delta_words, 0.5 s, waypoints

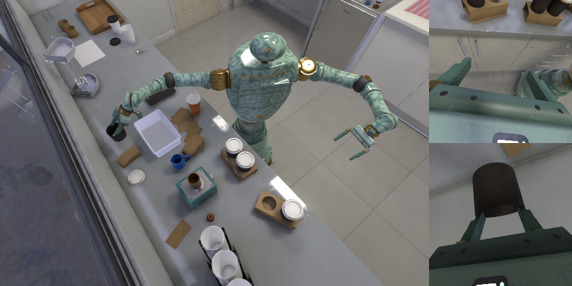R -604 985 664, -65 64 -40, 52 -1 -86, 65. L 605 1010 520, -71 64 -30, -38 0 92, 110. Base. Camera 1199, -4 87 49, 100 5 0

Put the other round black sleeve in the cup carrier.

R right 135 up 64 near 44 ccw 15 open 1 L down 1 near 1 tipaway 0 B499500500
